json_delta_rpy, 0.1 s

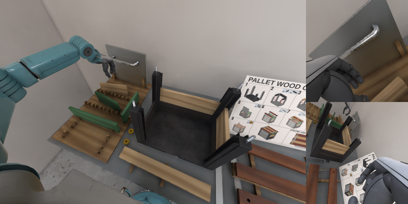R 399 -499 339, 0 0 -100, 64 76 0, 19, tips 17 23 106, 17 71 107, 6 44 74. L 616 458 166, 0 0 -100, -99 -16 0, 25, tips 15 -27 125, 24 -67 126, 6 -67 125. Base. Head 20 49. Camera 171 27 559, 62 23 -75, 35 -94 0

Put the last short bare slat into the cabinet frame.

{"right": {"grip": 0.21}, "left": {"position": {"x": -0.2, "y": 1.8, "z": -14.8}, "rotation": {"roll": -0.1, "pitch": 0.0, "yaw": 0.4}}}
